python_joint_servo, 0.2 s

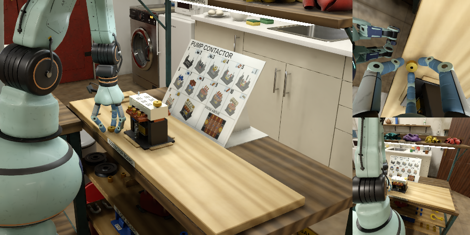R joints -27 20 145 -21 10 56, 238 134 41, 0 0 -100, 99 -14 0, 36, tips 0 -26 146, 23 13 146, -23 13 147. Torso joints 283. Base. Camera -238 -1069 589, 48 79 -37, 86 -52 0
arm.servo_j([-0.474, 0.343, 2.523, -0.364, 0.167, 0.969])
arm.gripper.move(0.036)
arm.move_thumb(0.000, -0.026, 0.146)
arm.move_index(0.023, 0.013, 0.146)
arm.move_middle(-0.023, 0.013, 0.147)
torso.move(0.283)
base.move(0.000, 0.000, 0.000)

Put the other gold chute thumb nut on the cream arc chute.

arm.gripper.move(0.026)
arm.move_thumb(0.000, -0.021, 0.146)
arm.move_index(0.019, 0.011, 0.146)
arm.move_middle(-0.018, 0.010, 0.147)
